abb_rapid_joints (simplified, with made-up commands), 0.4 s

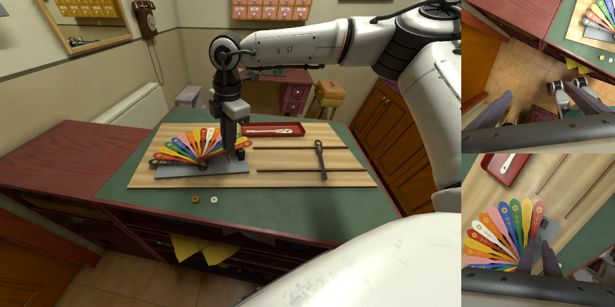R joints 114 35 -110 93 -71 84 -44, 490 -178 97, 1 0 -100, -99 -12 -1, 18. L joints -17 133 41 98 -46 99 -147, 382 309 290, 0 0 -100, 0 -100 0, 128. Torso joints 317. Base. Head -24 44. Camera 145 -33 430, 66 -29 -69, -41 -91 0
T_ROB_R: MoveAbsJ [114.0,35.4,-110.1,93.0,-71.2,83.5,-43.8], v10, fine, tool0;
T_ROB_R: g_MoveTo 18.5;
T_ROB_L: MoveAbsJ [-16.5,133.2,40.8,97.7,-46.2,98.7,-146.7], v10, fine, tool0;
T_ROB_L: g_MoveTo 128.0;
Set_torso [317.3];
Set_base [0.0,0.0,0.0];
Set_head [-23.9,44.0];

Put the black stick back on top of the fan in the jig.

T_ROB_R: MoveAbsJ [117.6,52.4,-112.4,104.2,-74.0,86.4,-62.1], v300, fine, tool0;
T_ROB_L: MoveAbsJ [-16.6,133.3,40.8,97.7,-46.2,98.6,-146.7], v10, fine, tool0;
Set_base [0.0,0.1,0.0];
Set_head [-23.8,43.9];
